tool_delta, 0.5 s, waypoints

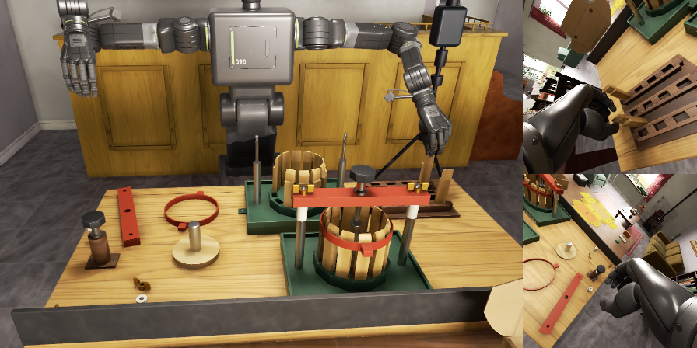R -436 296 1033, 0 100 0, 32 0 -95, 30, tips 15 24 124, 21 69 125, 4 69 125, -12 70 122, -28 72 109. L 527 517 1153, 21 98 3, -16 0 99, 20, tips 15 -29 125, 24 -64 126, 6 -64 126, -10 -40 66, -21 -39 59. Base. Camera 674, 0 46 89, 100 0 0

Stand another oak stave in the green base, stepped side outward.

R500500500500500500501t500500500i500500500m500500500l500500500 L505500530500500500488t500494500i500506500m500506500r500501499l500499500 B500500500
